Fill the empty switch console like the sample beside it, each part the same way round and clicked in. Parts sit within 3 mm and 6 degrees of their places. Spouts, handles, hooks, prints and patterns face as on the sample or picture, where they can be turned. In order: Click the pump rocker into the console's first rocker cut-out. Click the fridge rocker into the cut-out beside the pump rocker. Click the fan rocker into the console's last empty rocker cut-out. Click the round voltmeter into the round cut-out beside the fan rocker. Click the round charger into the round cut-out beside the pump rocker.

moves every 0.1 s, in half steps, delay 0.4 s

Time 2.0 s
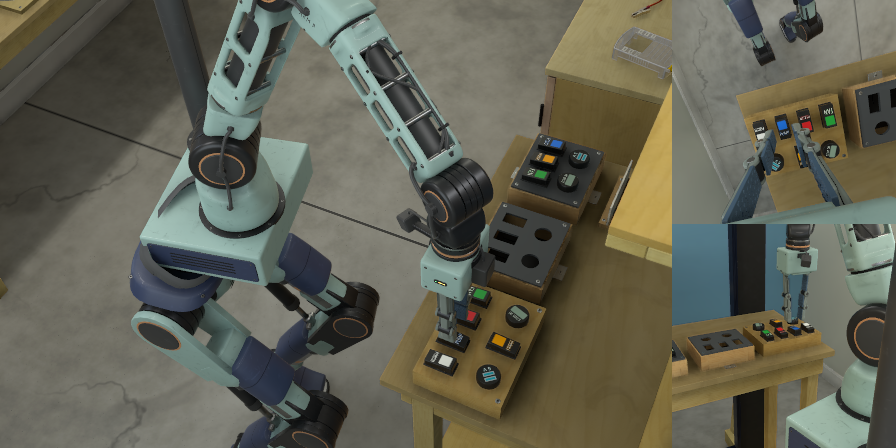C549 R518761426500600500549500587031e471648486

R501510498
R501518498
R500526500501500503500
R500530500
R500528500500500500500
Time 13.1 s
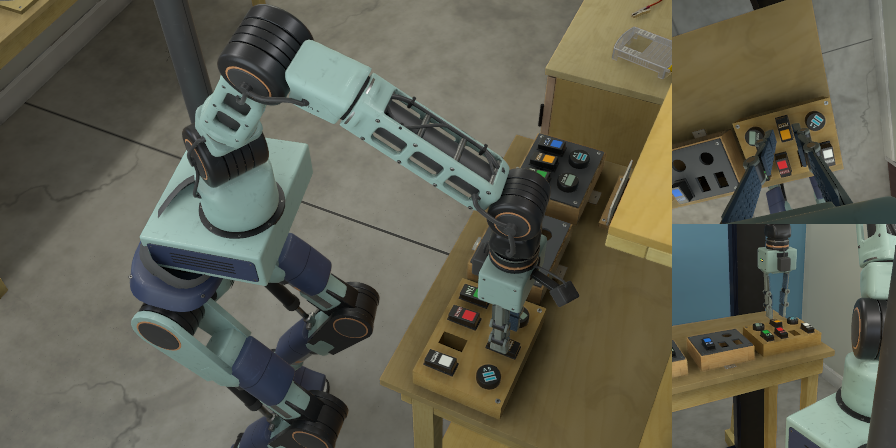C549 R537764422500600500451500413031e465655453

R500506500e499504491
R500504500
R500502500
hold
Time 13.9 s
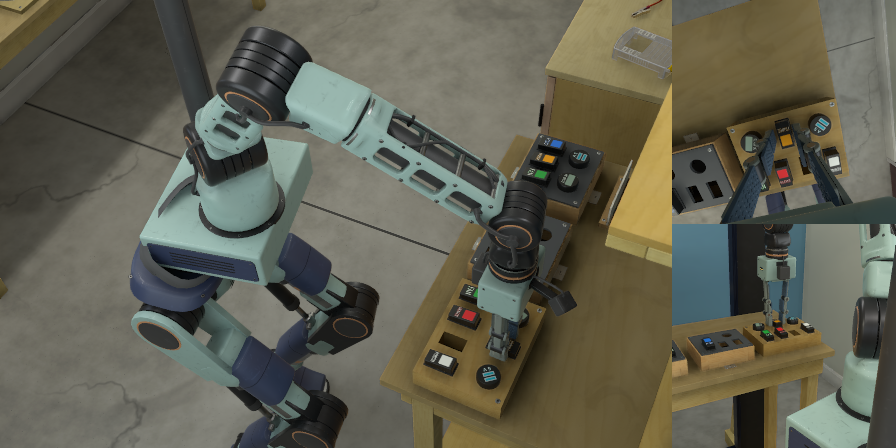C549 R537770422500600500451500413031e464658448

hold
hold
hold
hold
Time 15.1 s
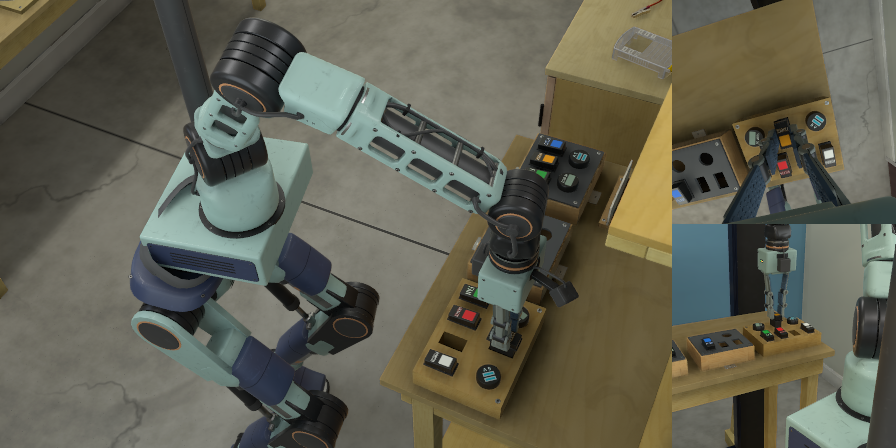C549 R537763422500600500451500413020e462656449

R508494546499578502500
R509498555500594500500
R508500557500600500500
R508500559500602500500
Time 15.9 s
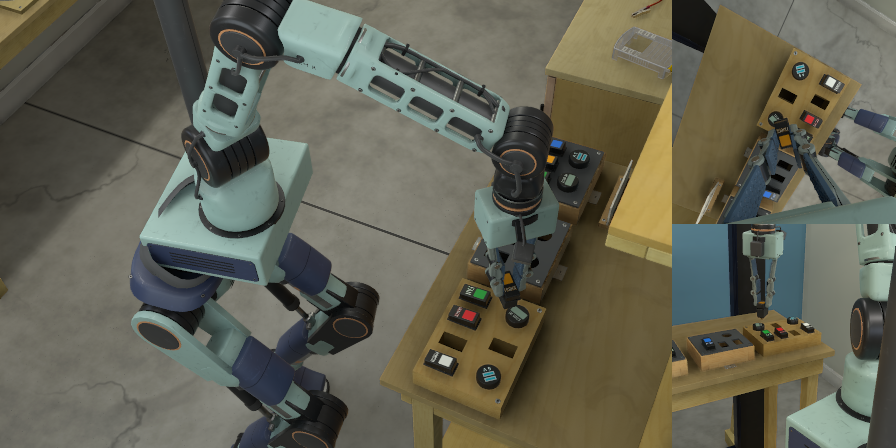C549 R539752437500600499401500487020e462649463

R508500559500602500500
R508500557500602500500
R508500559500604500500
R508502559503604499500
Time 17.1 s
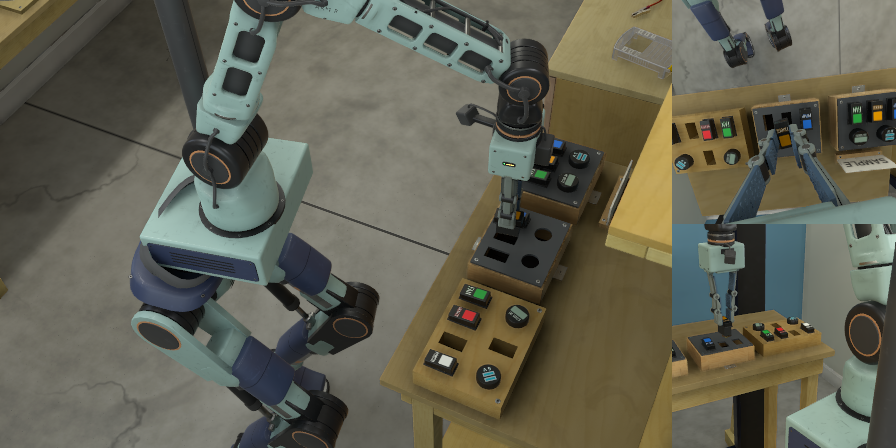C549 R544756472500600500540500592020e466646482

hold
hold
R498504499
R498508499499498502500
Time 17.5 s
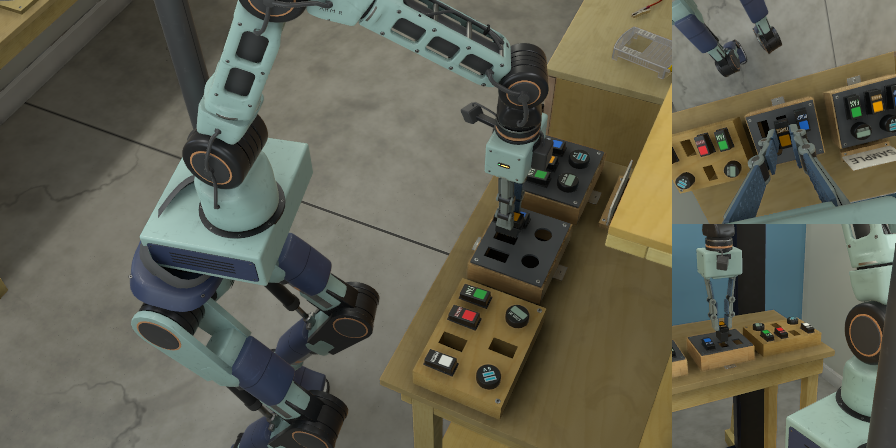C549 R545758473500600500549500587020e468647482

R498512499
R498514499500500500500
R498516499
R500518500
R502522501
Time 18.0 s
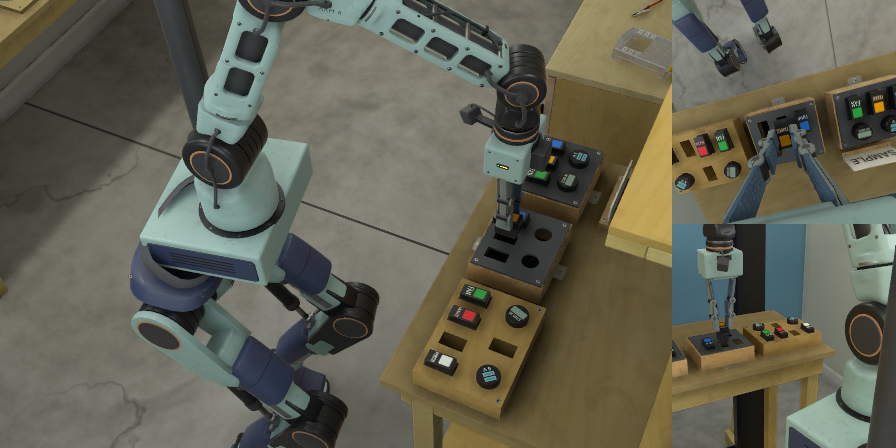C549 R544759473500600500548500588020e468647482

R500522500
R500520500
R500516500
hold
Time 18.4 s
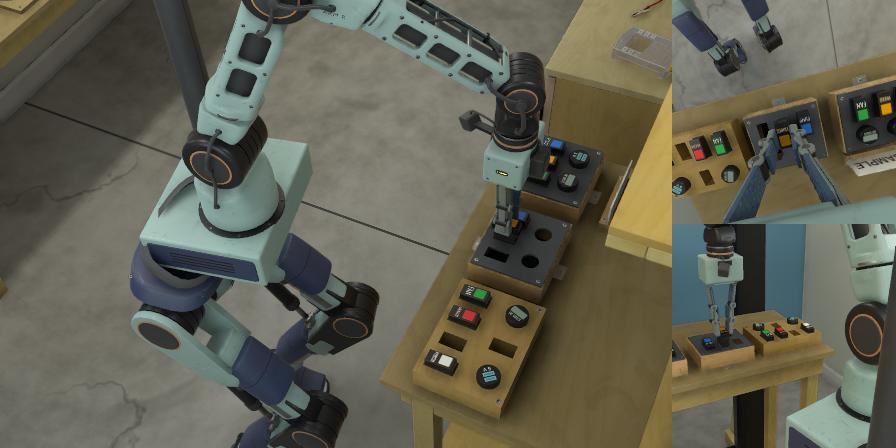C549 R544762473500600500548500588021e469647482

hold
hold
R500510500
R500518500
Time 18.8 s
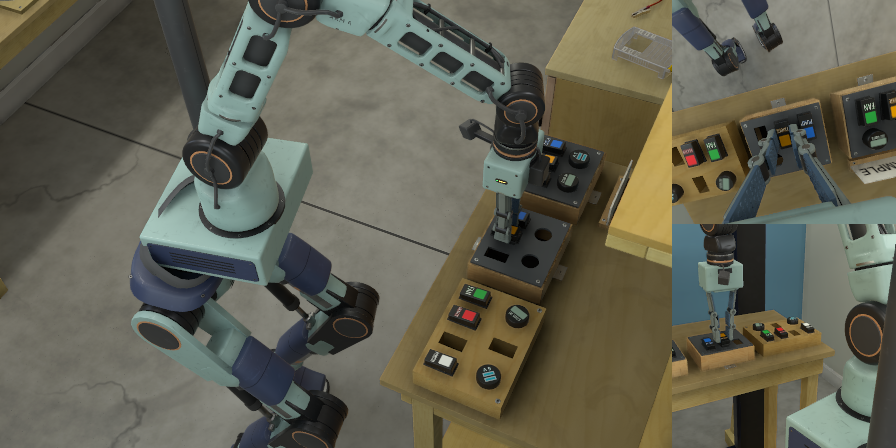C549 R544767473500600500548500588020e471648481

R500522500
R500528500
R500534500
R500536500
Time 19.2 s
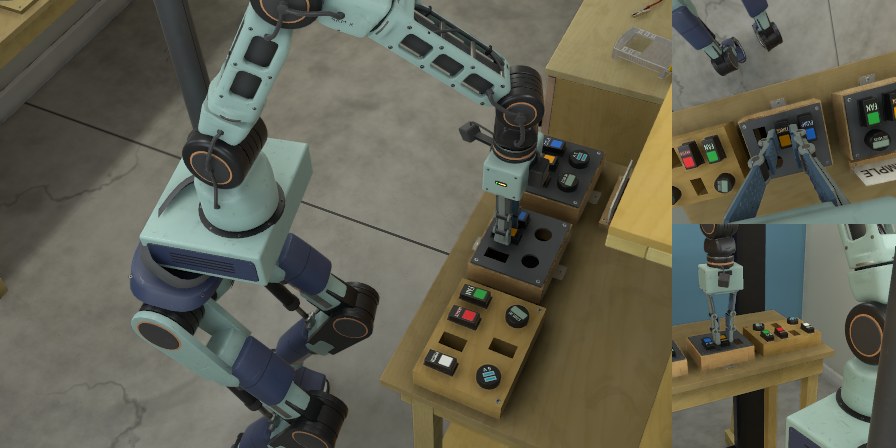C549 R544768473500600500548500588020e472649481

hold
R500538500
hold
hold
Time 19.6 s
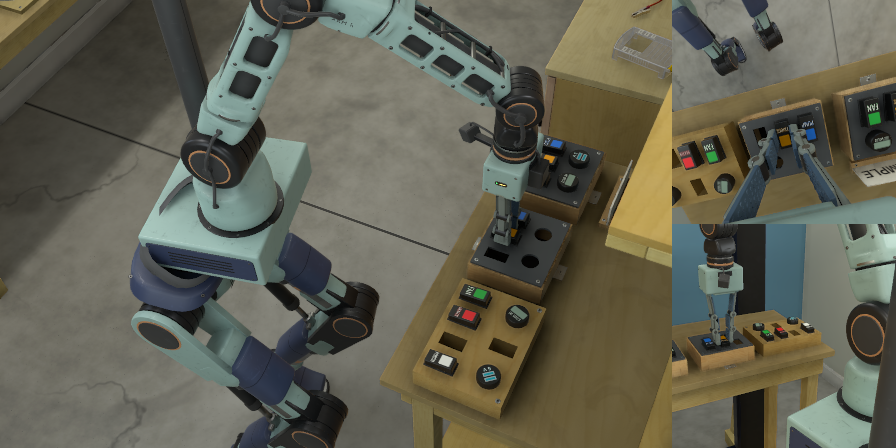C549 R544768473500600500548500588020e473649481

R500518500
R500502500
R500496500
R500494500
hold
R500496500
hold
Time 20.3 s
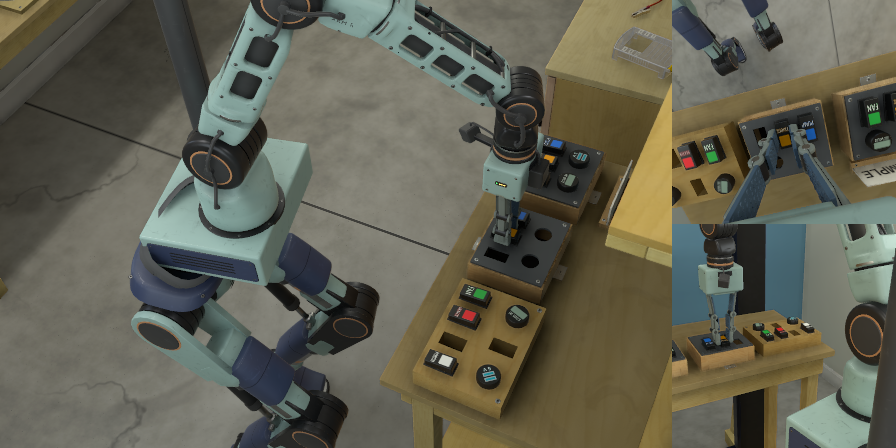C549 R544768473500600500548500588020e472649481

hold
R500500500
R500502500500500500510
R500502500500500500506
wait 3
R500494500
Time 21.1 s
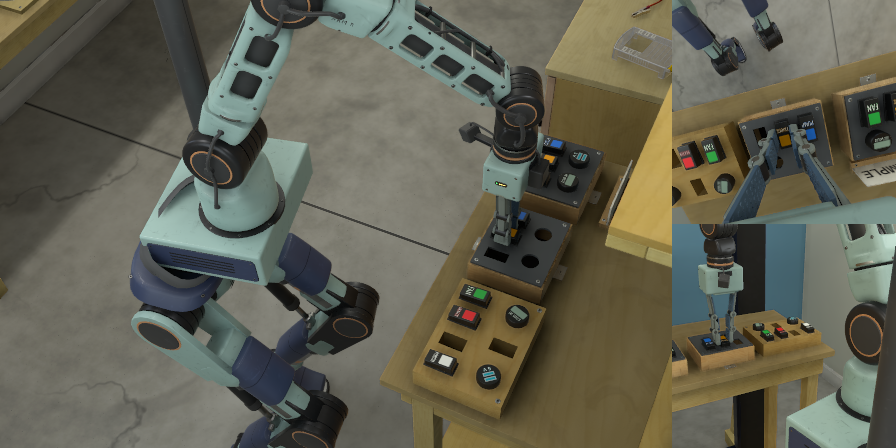C549 R544768473500600500548500588021e472649481

R500482500
R500468500
R497462497
R491470484
R484482470
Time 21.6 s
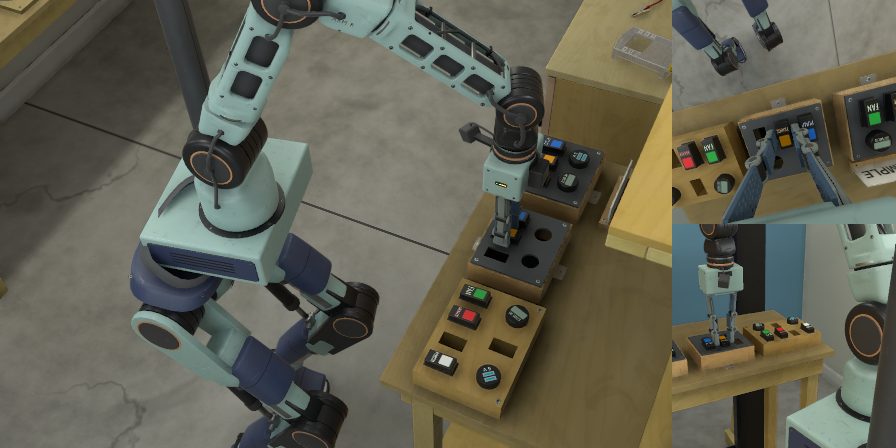C549 R544768473500600500548500588027e472649481

R475492452
R466500438500500500504
R459506422
R458508420
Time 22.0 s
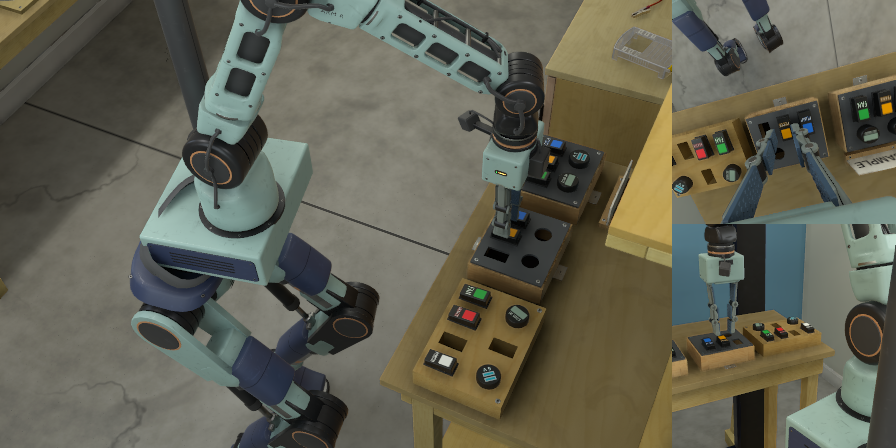C549 R543761472500600500548500588027e468647482

R461514427
R468516443499502502500
R478514462
R486510475
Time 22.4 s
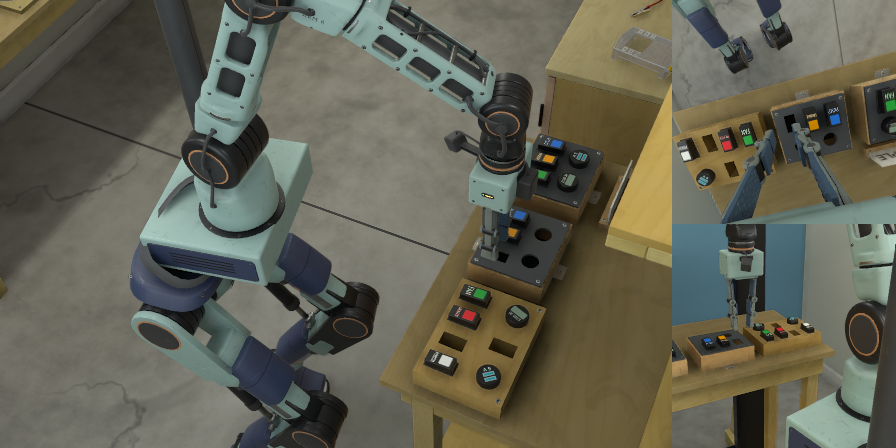C549 R537760459500600500548500588031e464645480

R494504489
hold
hold
hold
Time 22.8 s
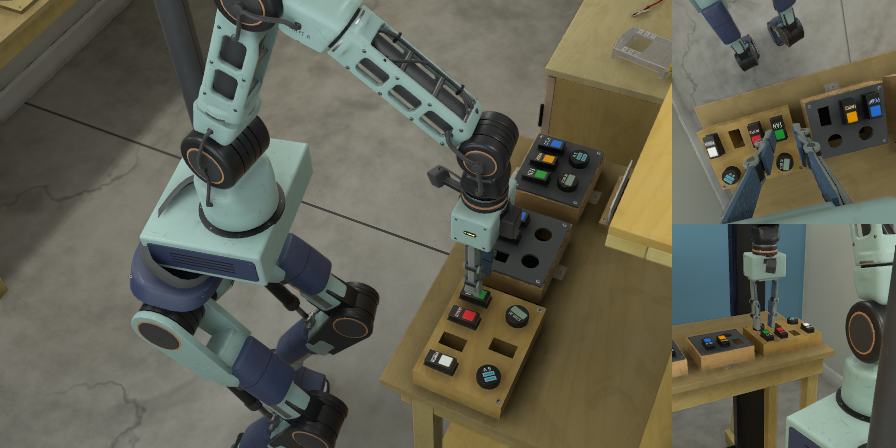C549 R530763446500600501549500587031e462646477

R502506501
R501512503
R499520502500498500500e502504488
R500524500
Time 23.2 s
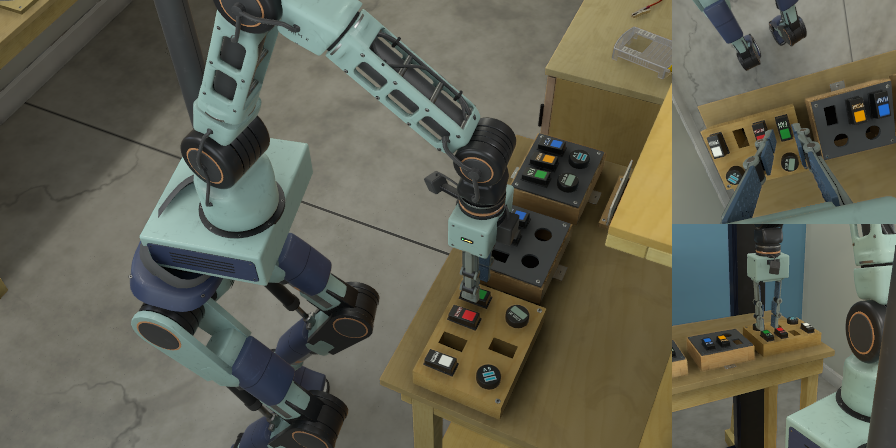C549 R529764445499600500549500587031e462646476

R499522497
R500516500
R500508500
R500504500
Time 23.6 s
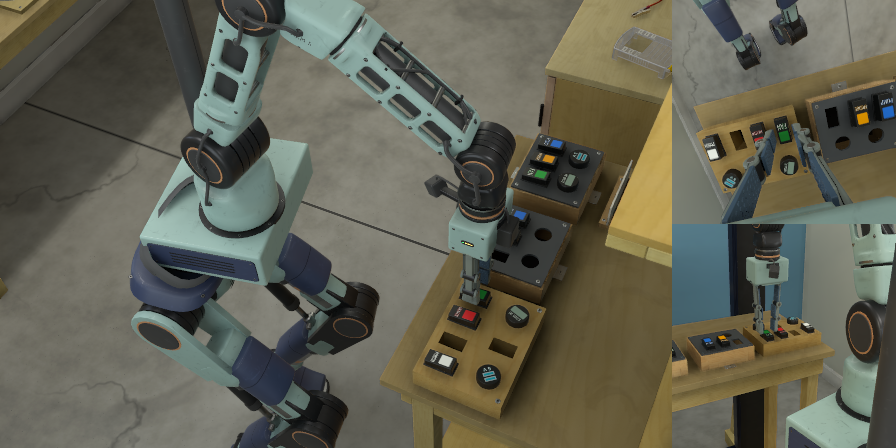C549 R529767445500600500548500588031e463646475

hold
R500500500500500500469
hold
hold
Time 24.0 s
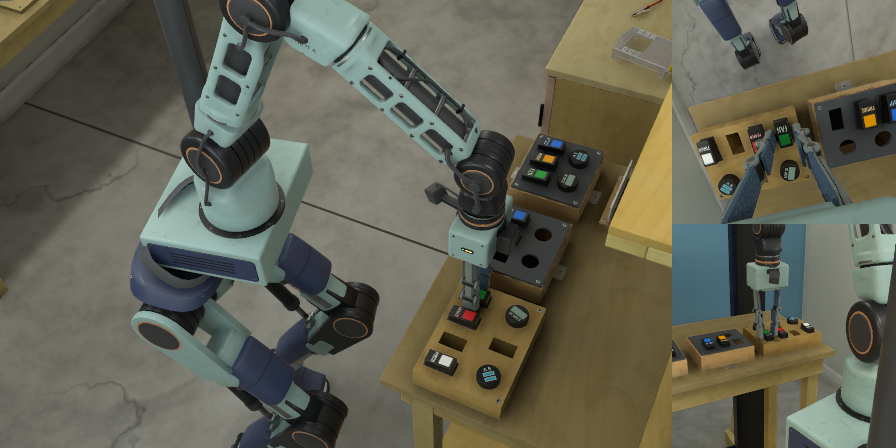C549 R529770445500600500548500588031e465647473

hold
hold
hold
hold
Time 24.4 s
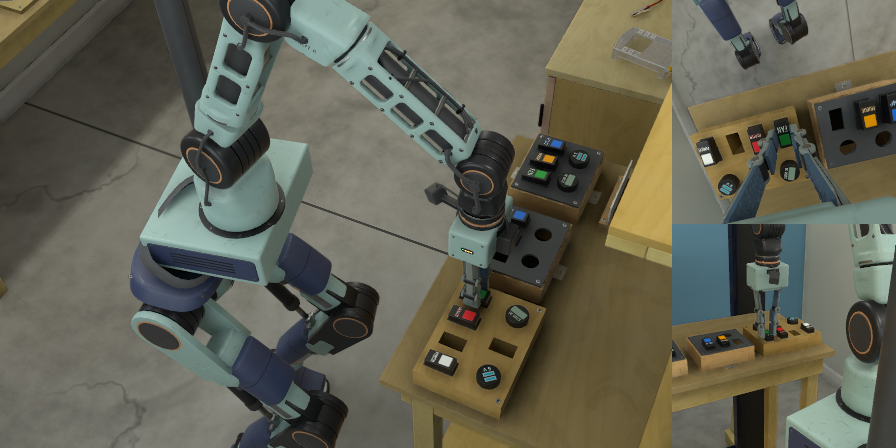C549 R529770445500600500548500588021e465647473

hold
R500490500
R500476500
R500456500
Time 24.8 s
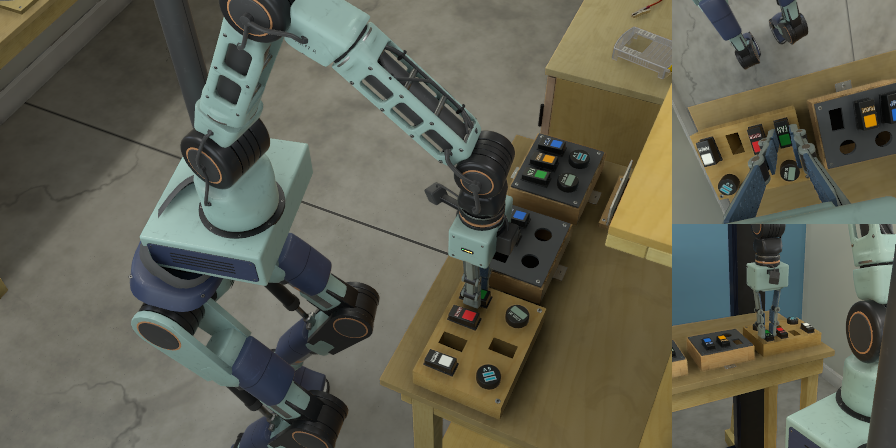C549 R529770445500600500548500588021e465647473

R499440502
R505436510
R512444520
R522462536
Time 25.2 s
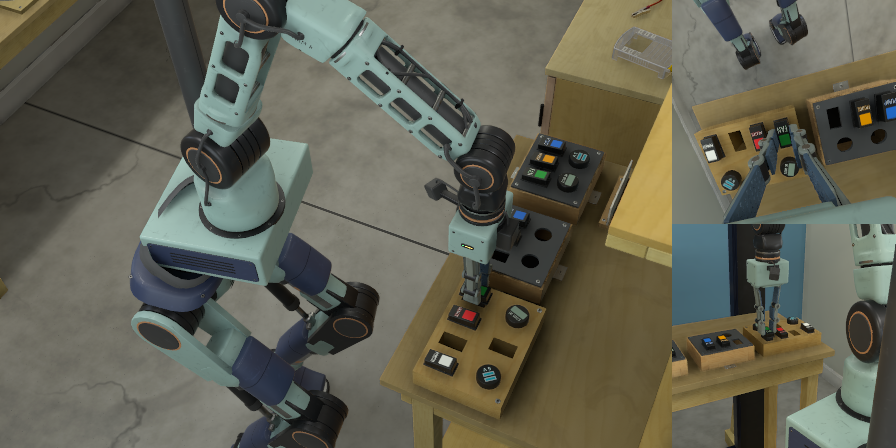C549 R529766445500600500548500588020e464647474

R529482554
R535500565
R535512565
R529522552
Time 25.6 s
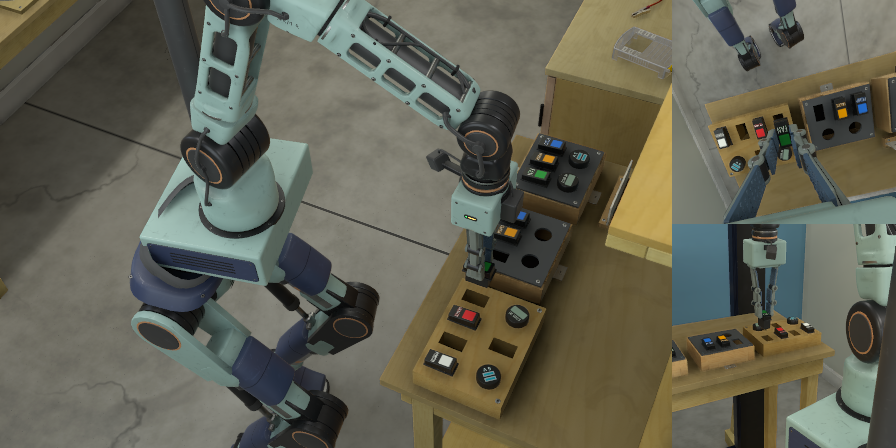C549 R530753448500600500548500588020e459644478

R519524533
R511520517
R504514506
hold
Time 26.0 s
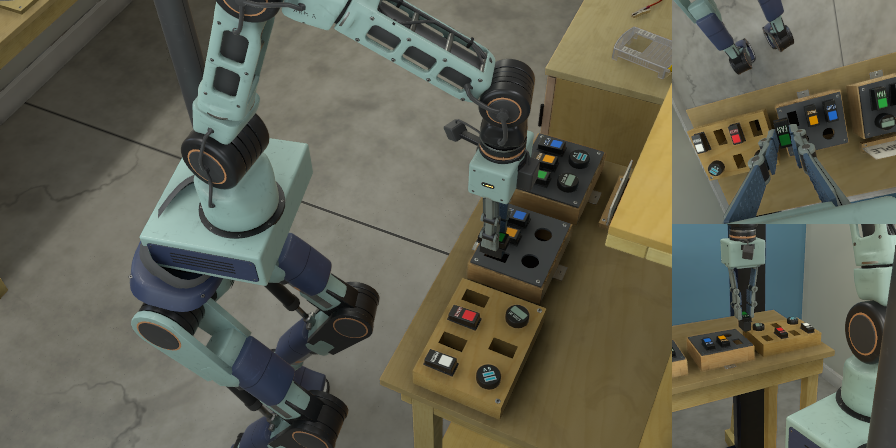C549 R538754461499600500548501588020e461645481

hold
R498500499
hold
hold
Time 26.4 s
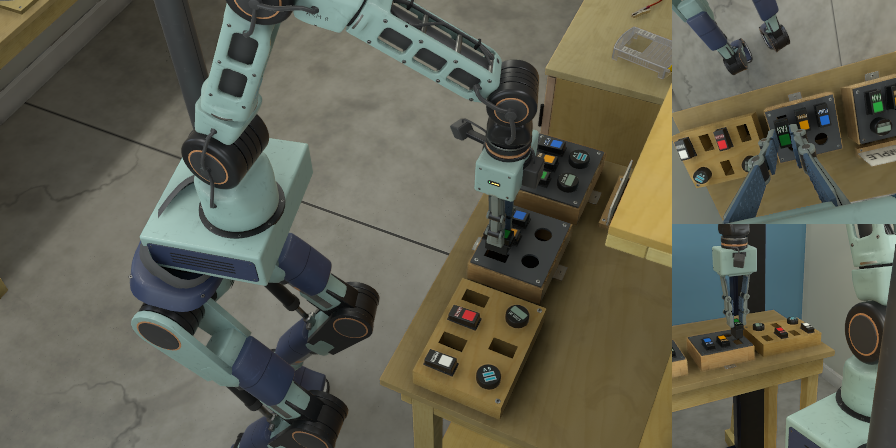C549 R540758464499600500548500588020e465646480

R500504500
R500508500
R500512500
R500514500
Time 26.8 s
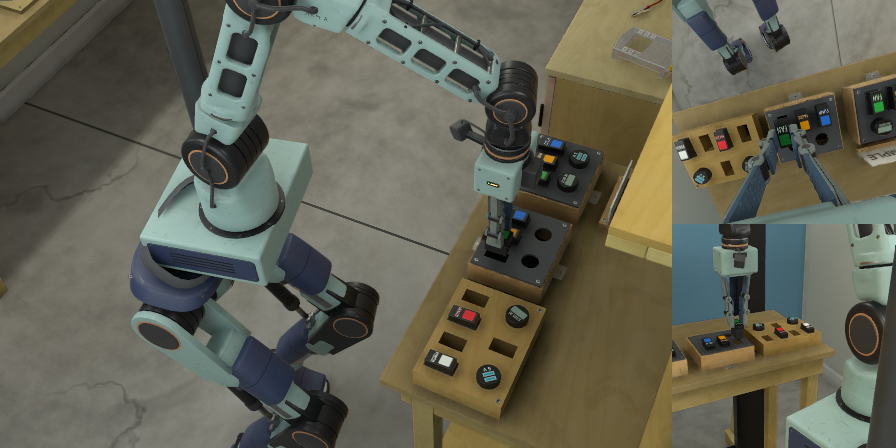C549 R540758464500600500548500588020e464646480

R500516500
R500518500
R500522500
R500522500
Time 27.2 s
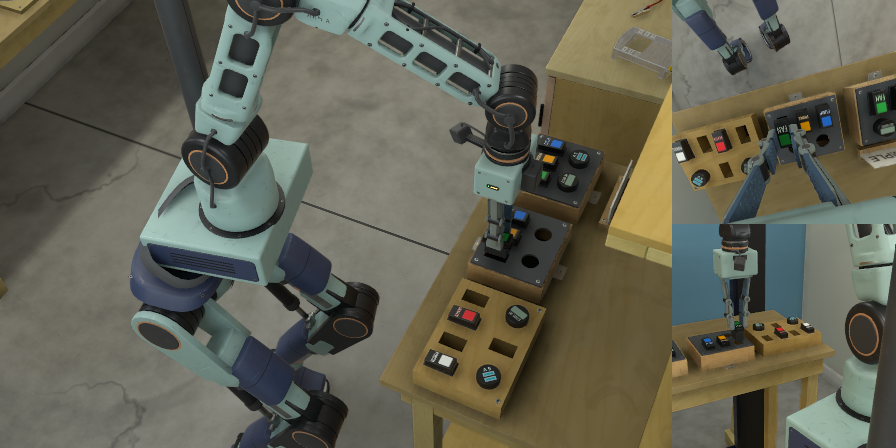C549 R540760464499600500548500588020e465646480

R500520500
R500516500
hold
R500502500
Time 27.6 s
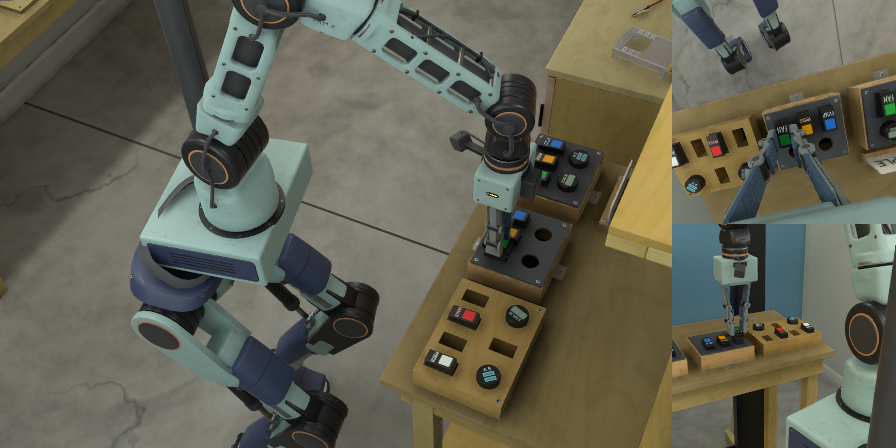C549 R540764464499600500548500588020e467647479

hold
hold
R500508500
R500518500
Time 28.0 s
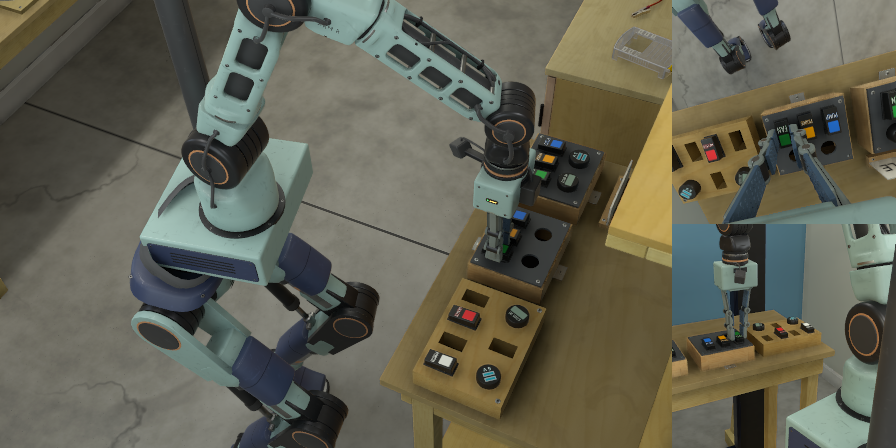C549 R539767464499600500548500588020e469648479

R500522500
R500528500
R500532500
R500536500
hold
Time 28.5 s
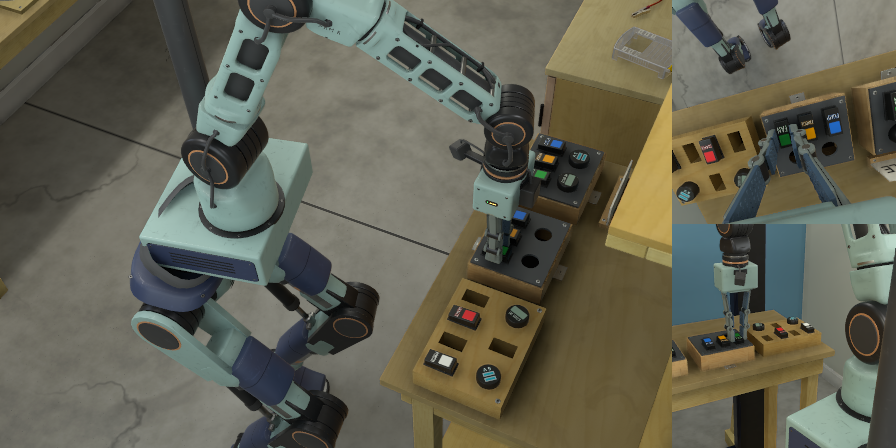C549 R540768464500600500548500588020e469648478

hold
R500518500
R500502500
R500496500
R500494500
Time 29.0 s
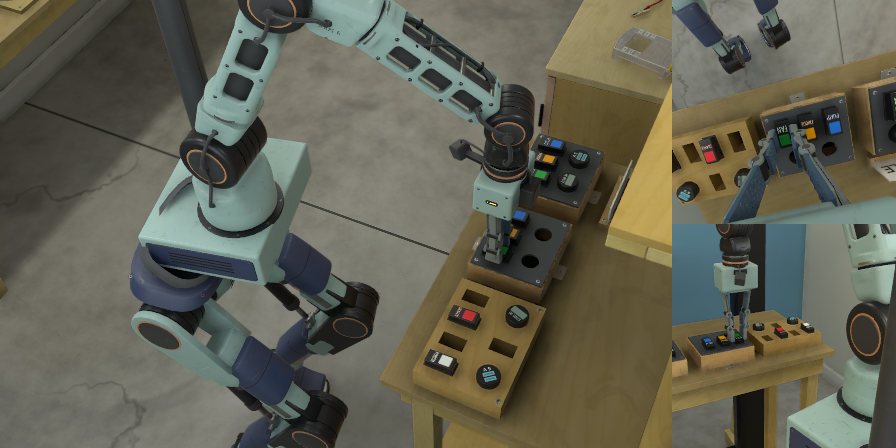C549 R540768464500600500548500588020e470648478

R500496500
hold
hold
R500500500
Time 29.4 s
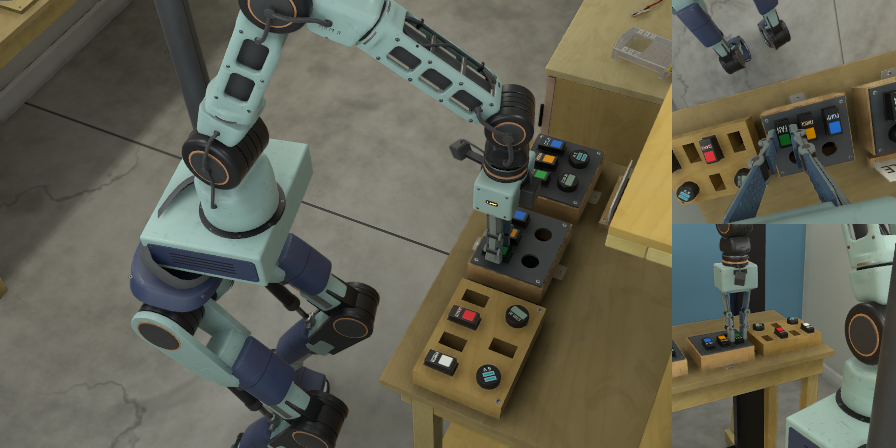C549 R540768464499600500548500588020e469648478

R500502500500500500510
R500504500500500500506
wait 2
R500498500
R500492500
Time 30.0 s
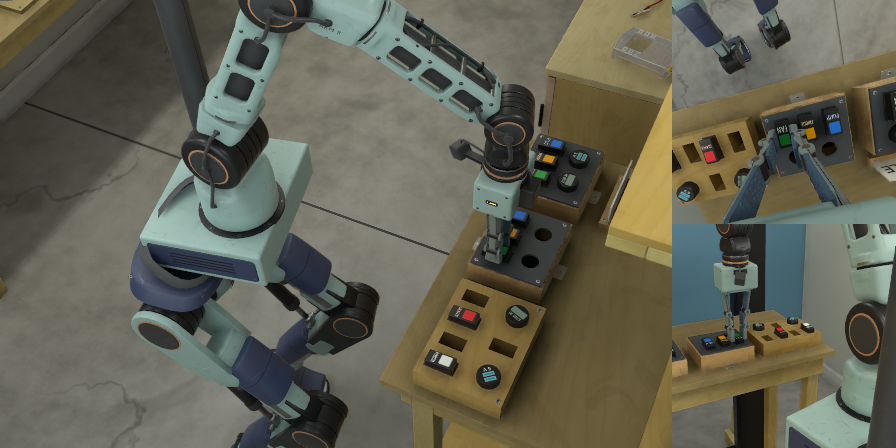C549 R540768464500600500548500588022e469648478

R500482500
R498470499500498500500
R500462496500496500500
R501468485500488500500
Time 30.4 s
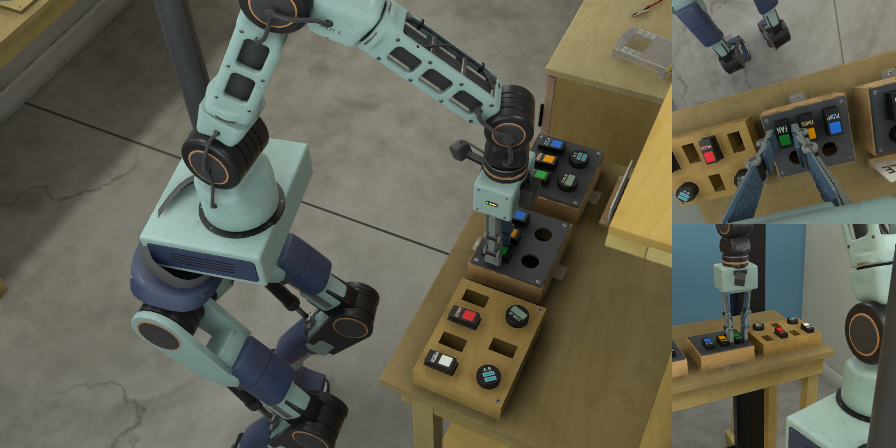C549 R540768464500600500548500588027e469648478

R504482472500476500500
R508494452500460500500
R509500433500446500519
R510506418500434500500
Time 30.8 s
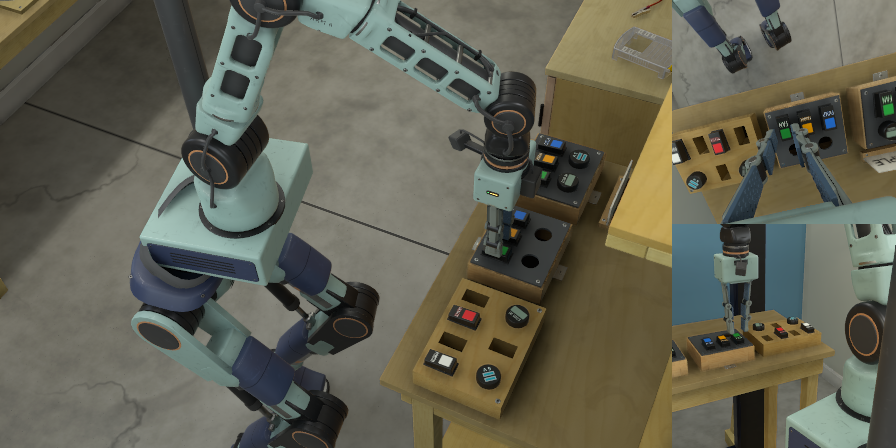C549 R540761463500600500546500589027e466647480

R511510416500430500500
R512514423500436500500
R509516437500448500500
R505512459498464499500
